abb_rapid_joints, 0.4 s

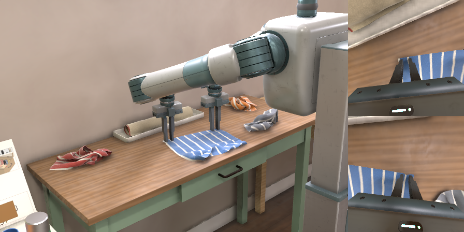R joints 86 24 -120 91 85 -59 83, 606 -131 874, 0 0 -100, -23 -97 0, 19. L joints 70 22 -90 77 72 -78 44, 663 110 874, 1 0 -100, -23 -97 0, 19. Torso joints 839. Base. Camera -718 1181 1622, 73 -59 -34, -64 -77 -4
T_ROB_R: MoveAbsJ [86.2,24.2,-119.8,91.4,84.9,-58.7,83.0], vmax, fine, tool0;
T_ROB_R: g_MoveTo 18.6;
T_ROB_L: MoveAbsJ [69.5,21.8,-90.0,77.4,72.3,-78.4,44.1], vmax, fine, tool0;
T_ROB_L: g_MoveTo 18.8;
Set_torso [839.1];
Set_base [0.0,0.0,0.0];

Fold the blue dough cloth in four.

T_ROB_R: MoveAbsJ [85.7,23.3,-119.5,90.3,85.1,-58.8,82.8], vmax, fine, tool0;
T_ROB_R: g_MoveTo 7.9;
T_ROB_L: MoveAbsJ [69.2,21.1,-90.1,77.0,72.0,-78.2,44.5], vmax, fine, tool0;
T_ROB_L: g_MoveTo 8.3;
